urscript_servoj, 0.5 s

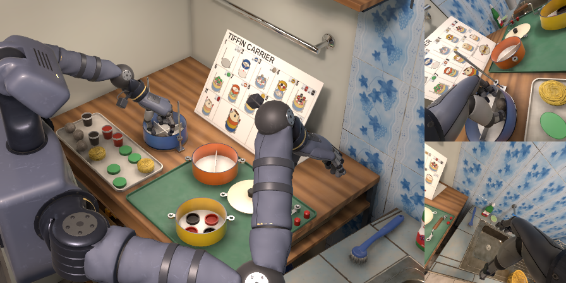R joints 84 47 -53 104 -117 99 -134, 570 -227 392, 0 0 -100, 100 0 0, 96, tips 15 -12 123, 21 106 124, 4 106 125, -13 107 122, -28 104 102. L joints 74 76 -103 82 126 -30 -54, 519 456 59, 3 -2 -100, -83 56 -4, 21, tips 15 -22 124, 15 -73 125, 6 -43 71, -10 -41 63, -21 -39 57. Torso joints 713. Base. Camera -93 -1064 1332, 36 69 -63, 88 -47 -1
servoj([1.4695, 0.8117, -0.9334, 1.8228, -2.0353, 1.7275, -2.3303]) # right
rq_move(0) # right
set_thumb([0.015, -0.012, 0.123]) # right
set_index([0.021, 0.106, 0.124]) # right
set_middle([0.004, 0.106, 0.125]) # right
set_ring([-0.013, 0.107, 0.122]) # right
set_little([-0.028, 0.104, 0.102]) # right
servoj([1.2908, 1.3285, -1.8037, 1.4311, 2.1973, -0.5250, -0.9470]) # left
rq_move(198) # left
set_thumb([0.015, -0.022, 0.124]) # left
set_index([0.015, -0.073, 0.125]) # left
set_middle([0.006, -0.043, 0.071]) # left
set_ring([-0.010, -0.041, 0.063]) # left
set_little([-0.021, -0.039, 0.057]) # left
set_torso([0.713])
set_base([0.000, 0.000, 0.0000])

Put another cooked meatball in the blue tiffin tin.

servoj([1.4690, 0.8119, -0.9334, 1.8214, -2.0355, 1.7265, -2.3314]) # right
servoj([1.4028, 1.5810, -1.8656, 1.7188, 1.6131, -0.4480, -0.2035]) # left
rq_move(195) # left
set_thumb([0.015, -0.021, 0.124]) # left
set_middle([0.006, -0.044, 0.075]) # left
set_ring([-0.010, -0.040, 0.066]) # left
set_little([-0.021, -0.039, 0.060]) # left
